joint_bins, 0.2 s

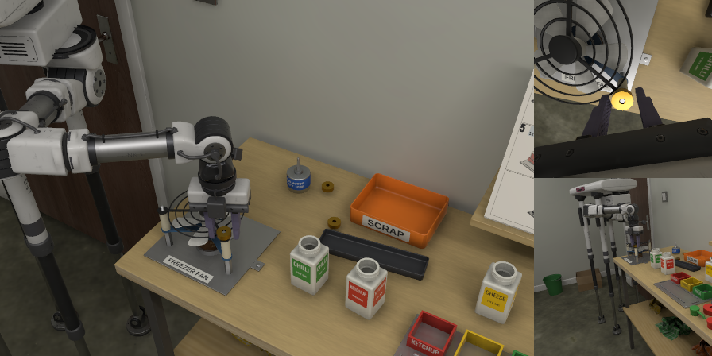R joints 91 103 -89 110 103 -87 105, 620 -273 123, 0 0 -100, 100 6 0, 37. Torso joints 647. Base. Camera 883 -1124 998, -15 75 -64, 99 16 -5

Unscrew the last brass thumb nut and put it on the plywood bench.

127 135 124 127 134 133 207 0 126 128 128 128
